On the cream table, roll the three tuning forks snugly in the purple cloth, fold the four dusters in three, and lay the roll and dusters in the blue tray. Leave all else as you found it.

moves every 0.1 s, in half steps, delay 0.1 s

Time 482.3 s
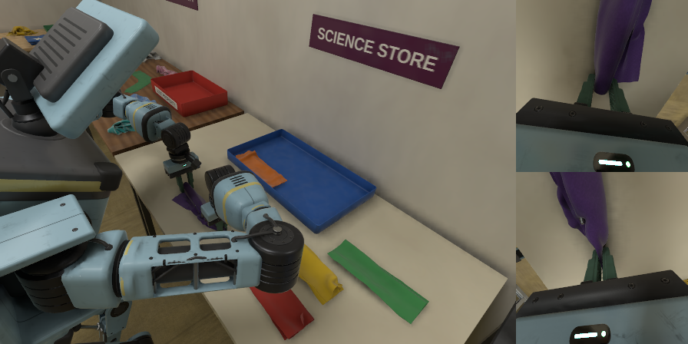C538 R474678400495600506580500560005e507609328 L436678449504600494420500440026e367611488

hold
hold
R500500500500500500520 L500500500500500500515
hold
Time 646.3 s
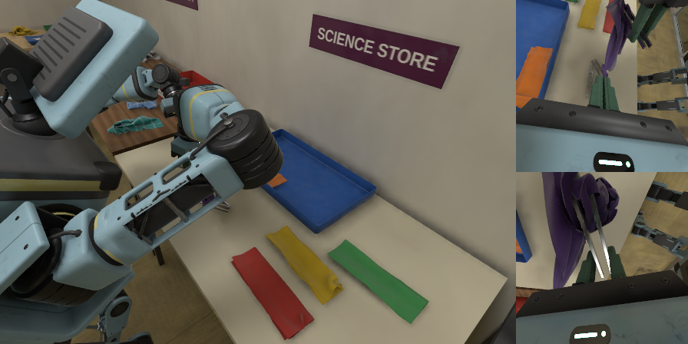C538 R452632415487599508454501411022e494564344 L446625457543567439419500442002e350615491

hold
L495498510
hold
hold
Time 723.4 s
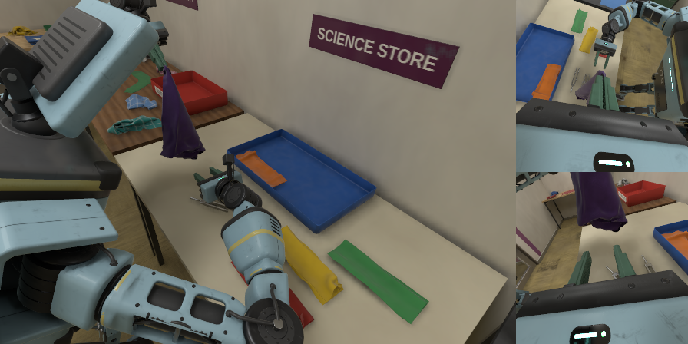C538 R460635418443524579581500559040e503624299 L433570453550565442424500435002e351589492

hold
hold
hold
R486498503500498500500
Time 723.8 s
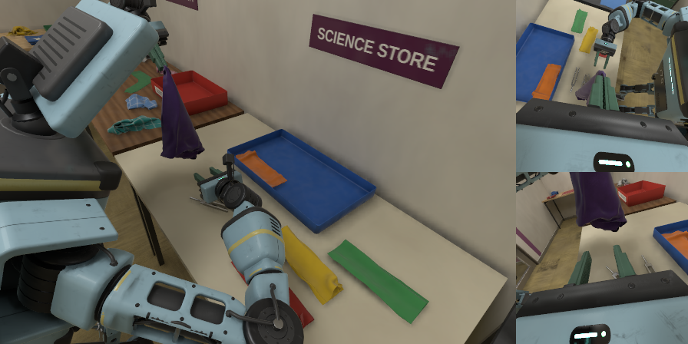C538 R460635418443524579581500559040e503624299 L433570453550565442424500435002e351589492

R472496504500496500500
R460494507501494502500e508490521
R456492508500494500500e508486527
R452492510500494500500e507488529
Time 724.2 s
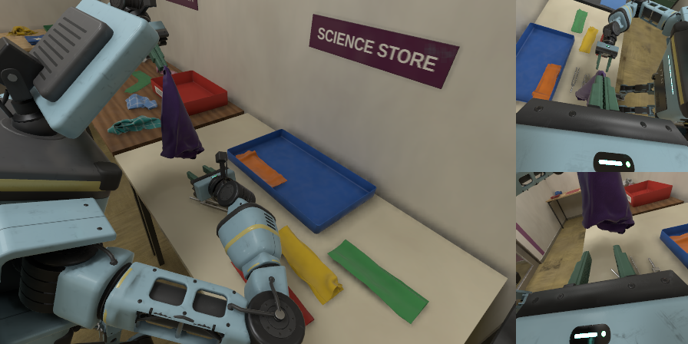C538 R453634419440524577579500561040e504622303 L433570453550565442424500435002e351589492

R450492510500494500500
R452494510500494500500
R456494508
R464496507500496500500
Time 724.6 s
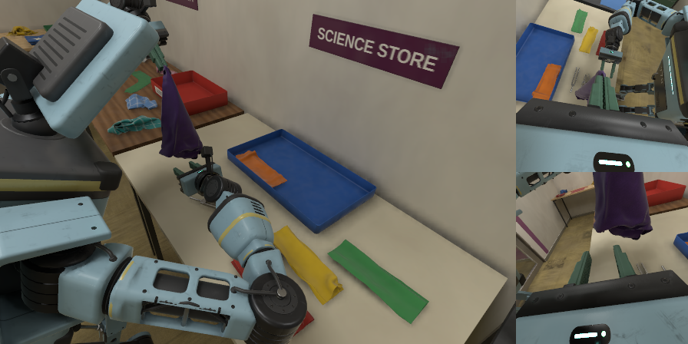C538 R442633422438524574577500564040e506619310 L433570453550565442424500435002e351589492

R472494506500496500500
R484496504
R494498500
hold
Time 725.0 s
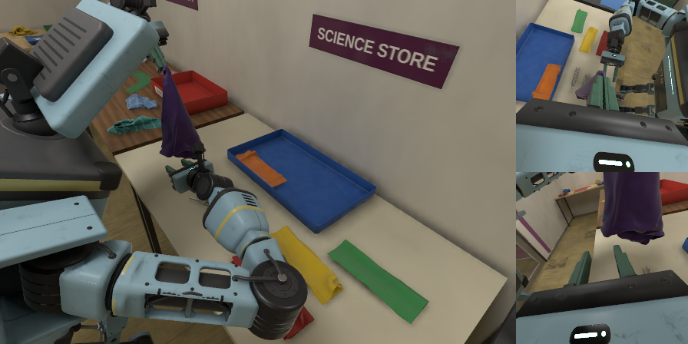C538 R439632422436524573575500566040e506618313 L433570453550565442424500435002e351589492

hold
hold
hold
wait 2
Re497516497
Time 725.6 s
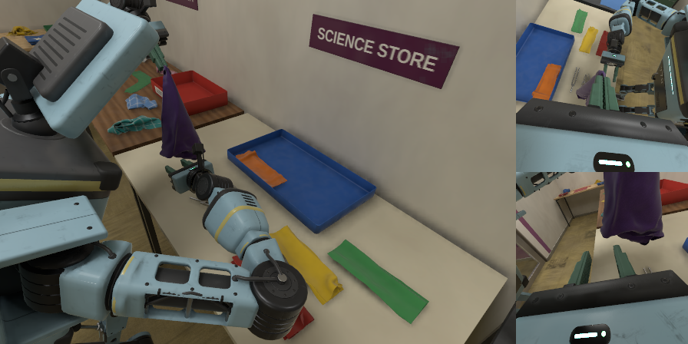C538 R439632422436524573575500566040e506618313 L433570453550565442424500435002e351589492

Re492532497
Re489540498
Re489542498
Re487544499
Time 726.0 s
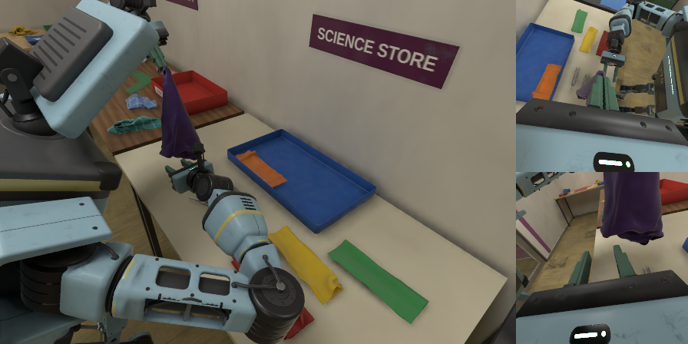C538 R439632422436524573575500566040e504626312 L433570453550565442424500435002e351589492

Re483546500
R496498501500506500500
R491498504498516501500e500498500
R484498502497522499497e500502504
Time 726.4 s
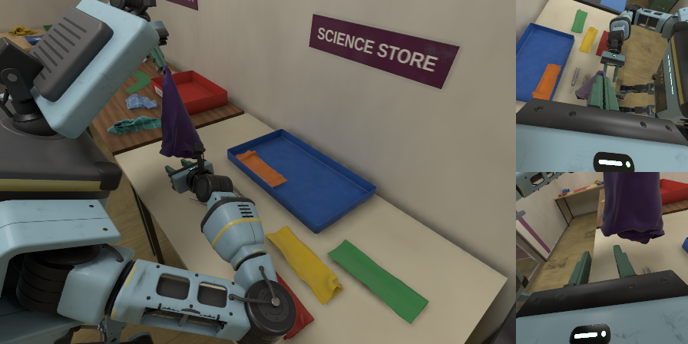C538 R438632423439525575578500563040e502631312 L433570453550565442424500435002e351589492

R479496502497524499500e489528511
R481496505497526499500e476556520
R483496511497530499500
R482496513497534499497
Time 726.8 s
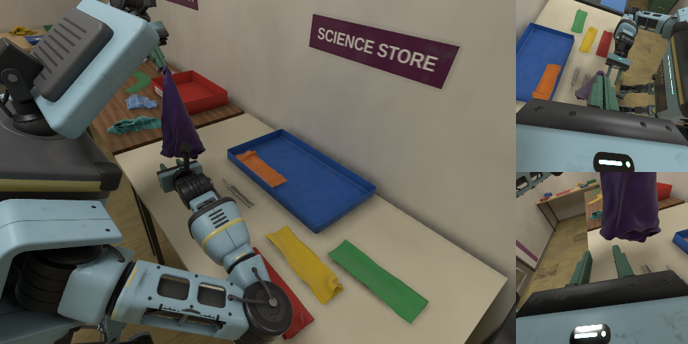C538 R434632423454527585588501548037e498640316 L433570453550565442424500435002e351589492

R480496516497534499500
R479496517496532500500
R479496517497528499500
R479498517497522499500
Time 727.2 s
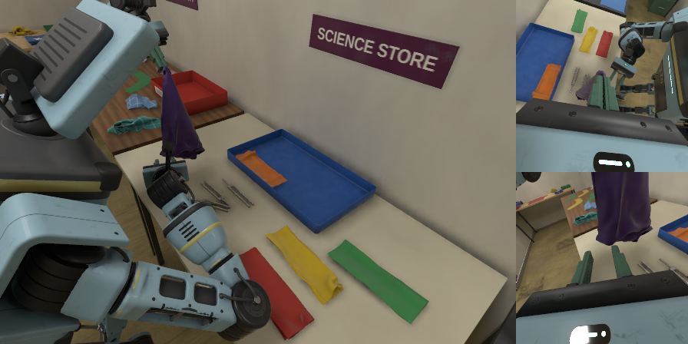C538 R430631427475529592597501525034e488653329 L433570453550565442424500435002e351589492

R481498518497514499500
R484500519499510498497
R486504525
R487508528
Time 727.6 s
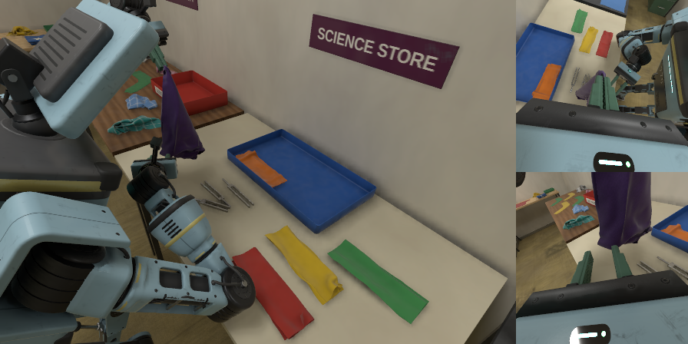C538 R426631431485531594599500515031e482657338 L433570453550565442424500435002e351589492

R492510535e492496523
R495512536
R500512532
R499510526
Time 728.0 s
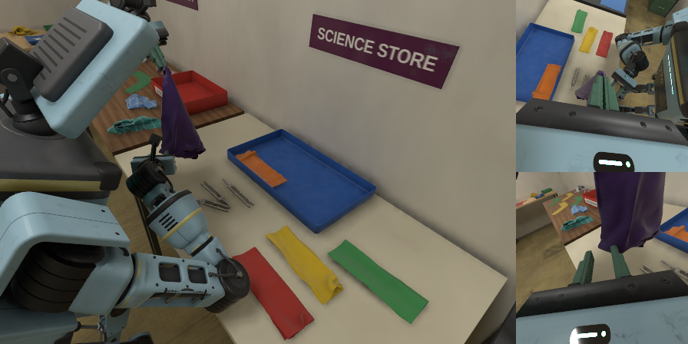C538 R425633438485531594599500515031e480656342 L433570453550565442424500435002e351589492

hold
hold
R500500500
hold
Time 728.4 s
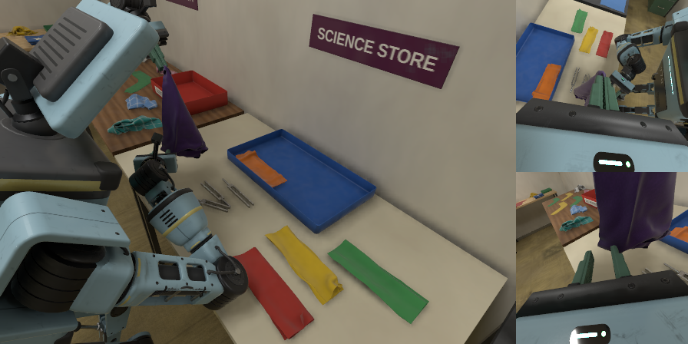C538 R425634441485531594599500515031e479657343 L433570453550565442424500435002e351589492

hold
hold
hold
hold
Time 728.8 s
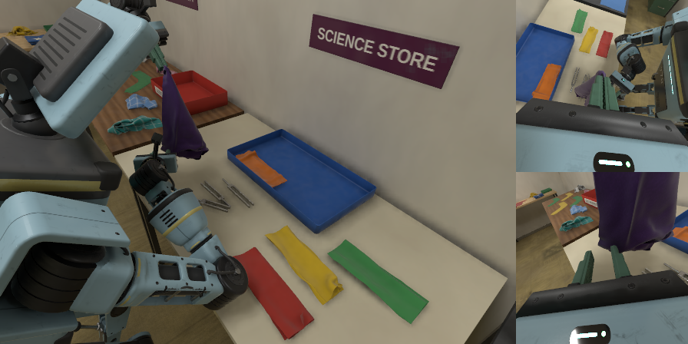C538 R424634441485531594599500515031e479657343 L433570453550565442424500435002e351589492

hold
R500500500500500500493
hold
R500500500500500500493
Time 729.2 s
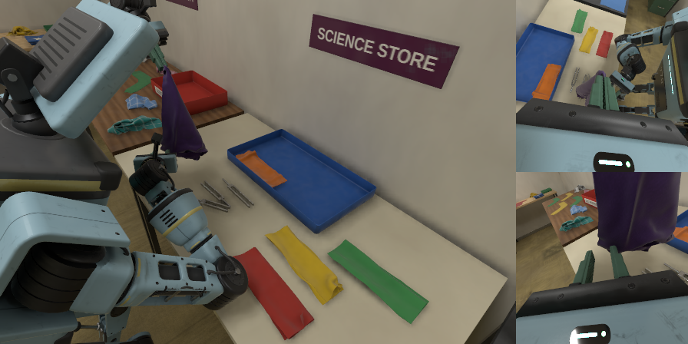C538 R424634441485531594599500515024e479657343 L433570453550565442424500435002e351589492

hold
R500500500500500500493
hold
R500500500500500500496
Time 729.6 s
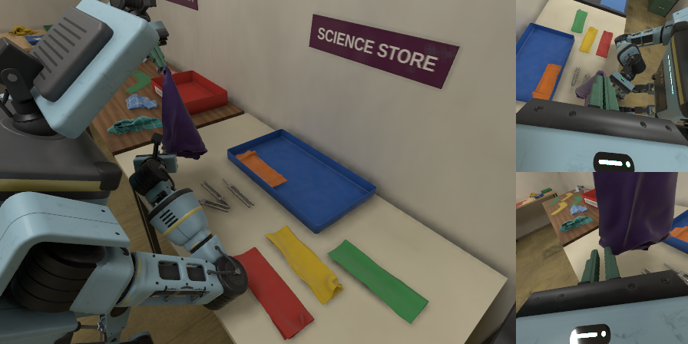C538 R424634441485531594599500515010e479657343 L433570453550565442424500435002e351589492

hold
R500500500500500500497
hold
hold
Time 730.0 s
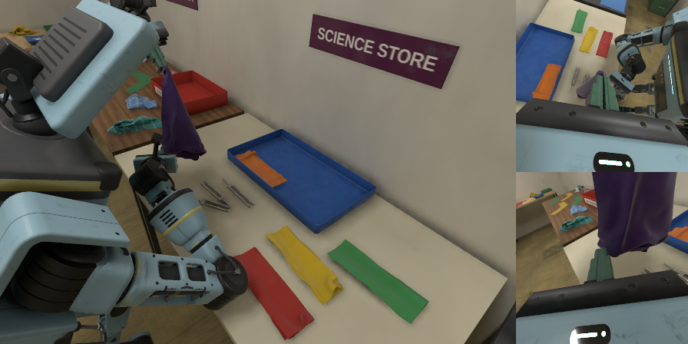C538 R424634441485531594599500515000e479657343 L433570453550565442424500435002e351589492

hold
hold
R506498493497494499510
R511496485497488499513
R515492477496482500500
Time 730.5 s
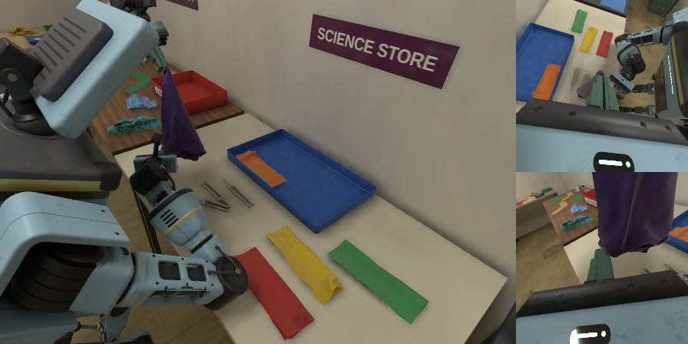C538 R426633439482532593598500519013e482654341 L433570453550564442424500435002e351589492

R516492475496478500506
R519492471495476498500
R519492471495476498507
R517490472496478500500
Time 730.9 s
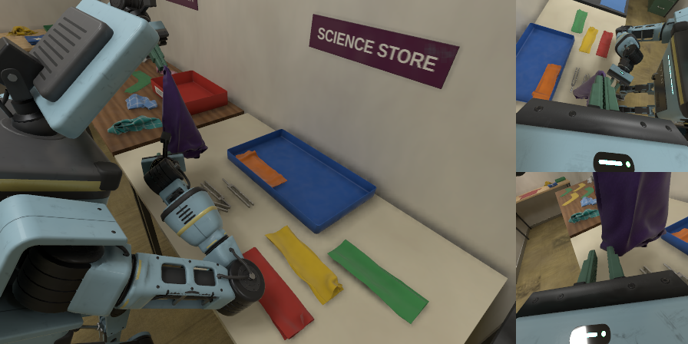C538 R429632434469535588594500534025e493645333 L433570453550564442424500435002e351589492

R516492475496480500506
R516494479497482499500
R511496485497486499500
R506498493
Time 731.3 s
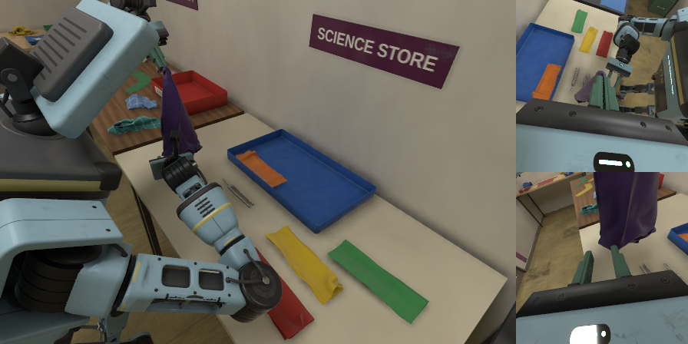C538 R432630429457537582589500546032e499637326 L433570453550564442424500435002e351589492

hold
R500500500
hold
hold
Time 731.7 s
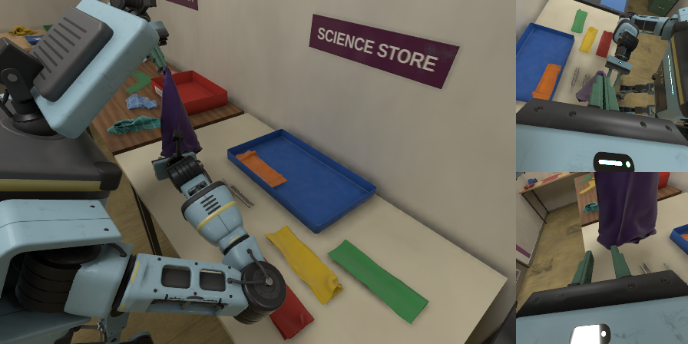C538 R433630429455538581588500548032e499637326 L433570453550565442424500435002e351589492

hold
hold
hold
hold
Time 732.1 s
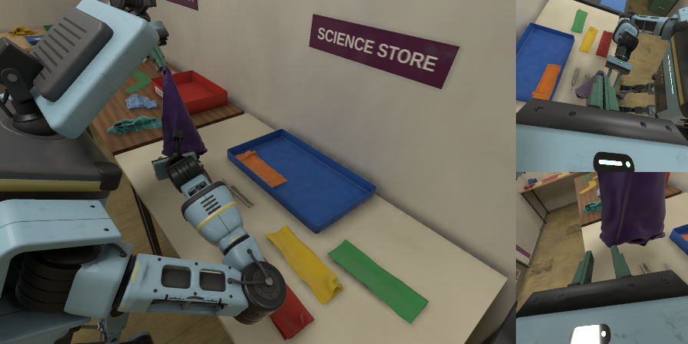C538 R433630429455538581588500548032e499637326 L433570453550565442424500435002e351589492

hold
hold
hold
hold
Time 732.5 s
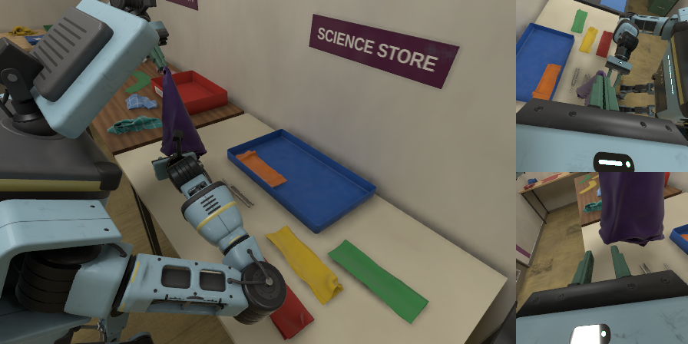C538 R433630429455538581588500548032e499637326 L433570453550565442424500435002e351589492

hold
hold
hold
hold
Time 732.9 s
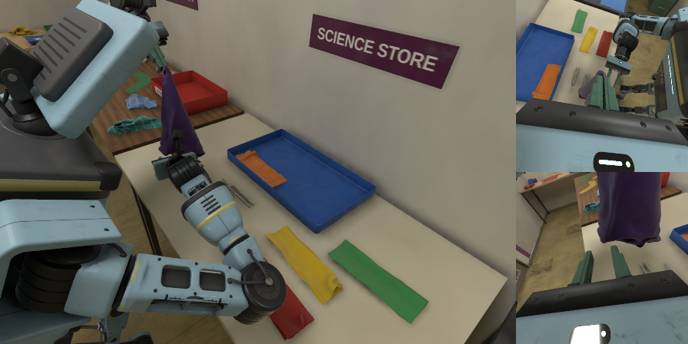C538 R433630429455538581588500548032e499637326 L433570453550565442424500435002e351589492

hold
hold
hold
hold
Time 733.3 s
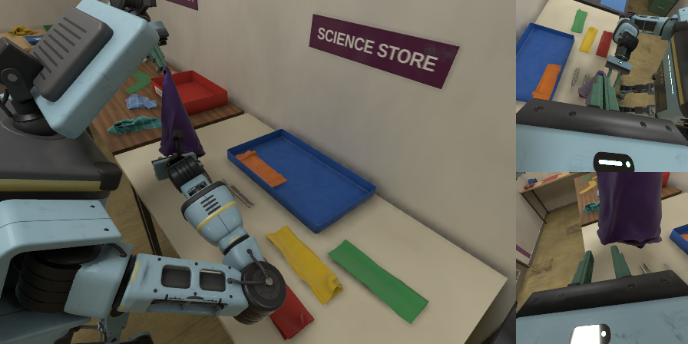C538 R433630429455538581588500548032e499637326 L433570453550565442424500435002e351589492

hold
hold
hold
hold
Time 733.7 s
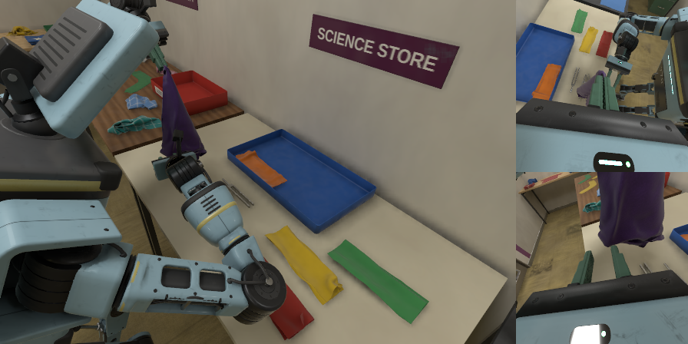C538 R433630429455538581588500548032e499637326 L433570453550565442424500435002e351589492

hold
hold
hold
hold
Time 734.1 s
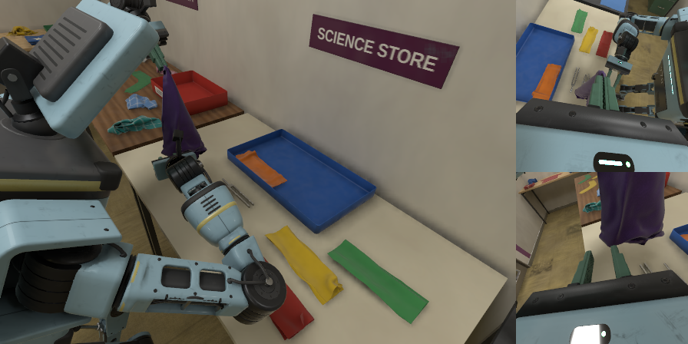C538 R433630429455538581588500548032e499637326 L433570453550565442424500435002e351589492

hold
hold
hold
hold
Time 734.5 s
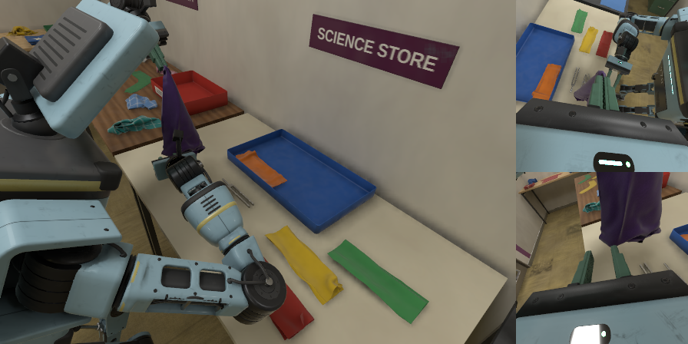C538 R433630429455538581588500548032e499637326 L433570453550565442424500435002e351589492

hold
hold
hold
hold
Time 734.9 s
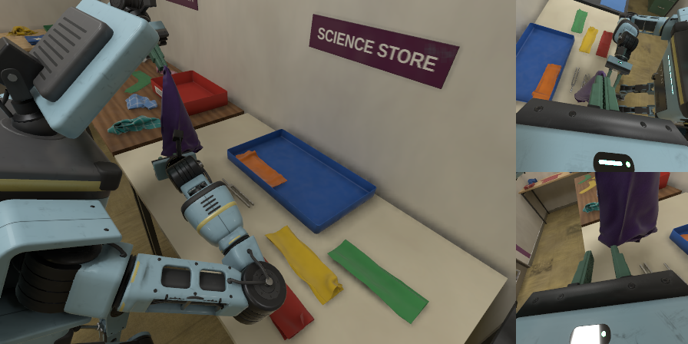C538 R433630429455538581588500548032e499637326 L433570453550565442424500435002e351589492

hold
hold
hold
hold
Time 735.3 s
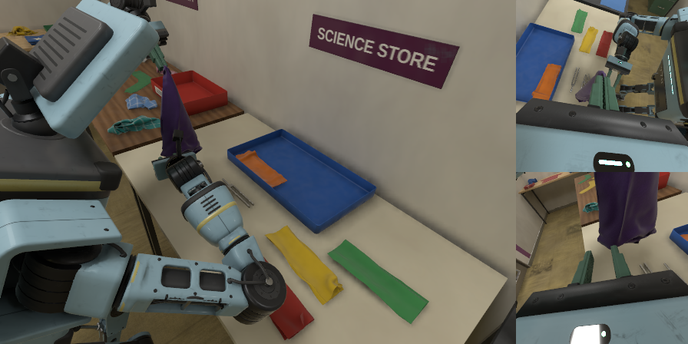C538 R433630429455538581588500548032e499637326 L433570453550565442424500435002e351589492

hold
hold
hold
hold
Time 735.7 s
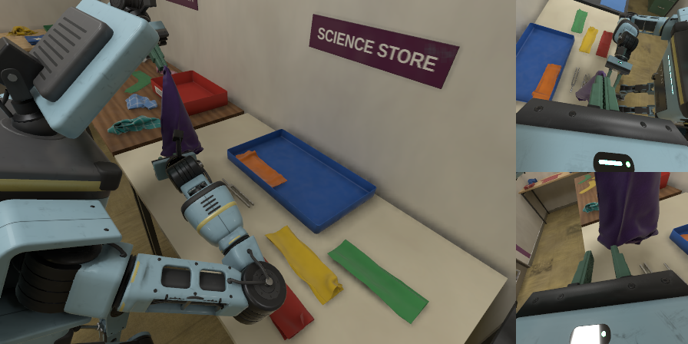C538 R433630429455538581588500548032e499637326 L433570453550565442424500435002e351589492

hold
hold
hold
hold
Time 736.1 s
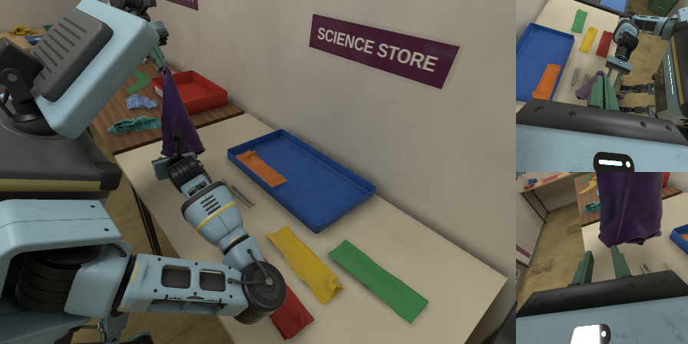C538 R433630429455538581588500548032e499637326 L433570453550565442424500435002e351589492

hold
hold
hold
hold
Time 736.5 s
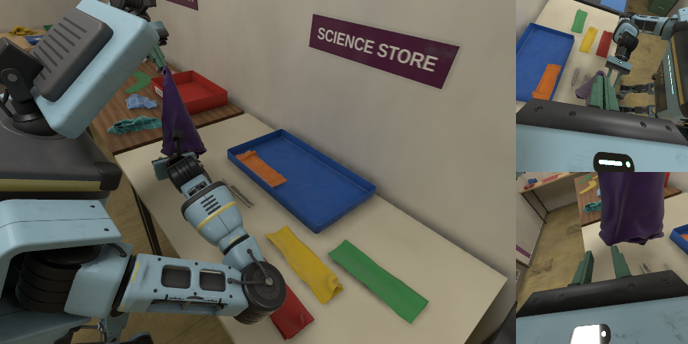C538 R433630429455538581588500548032e499637326 L433570453550565442424500435002e351589492

hold
hold
hold
hold
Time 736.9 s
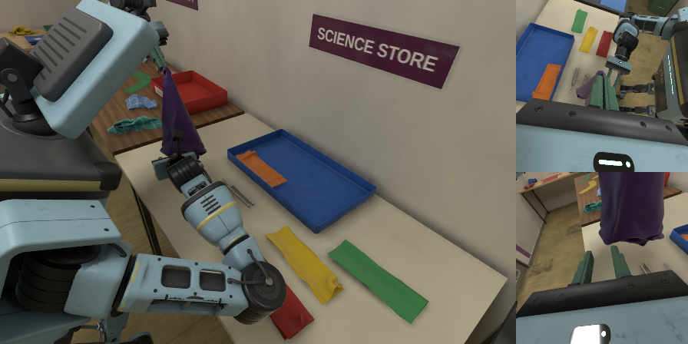C538 R433630429455538581588500548032e499637326 L433570453550565442424500435002e351589492

hold
hold
hold
hold
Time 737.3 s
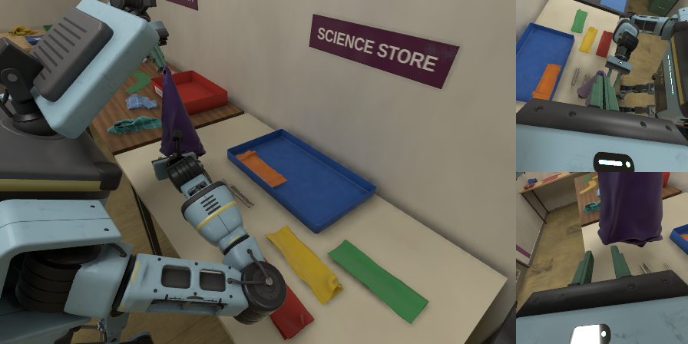C538 R433630429455538581588500548032e499637326 L433570453550565442424500435002e351589492

hold
hold
R504502499 L501500502501494504500
R507504497502498499500 L500502504505490507500
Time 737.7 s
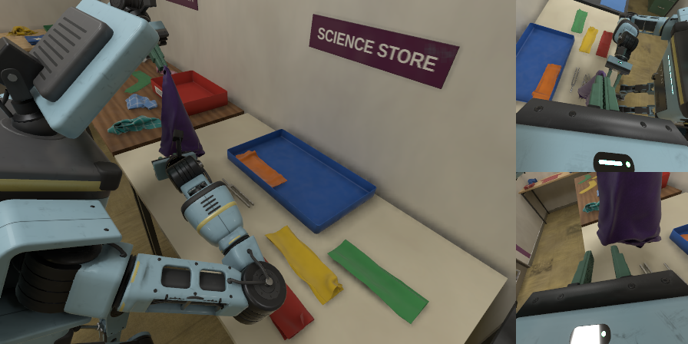C538 R433630428455538581588500548032e499637325 L433570454550566444426499433002e351589491

R511504496 L500502504507488508500
R514506497501498502500 L501502504508484510500
R514508497501498502500 L501502504507482512500
R514508497503496501500 L501504504507482512500
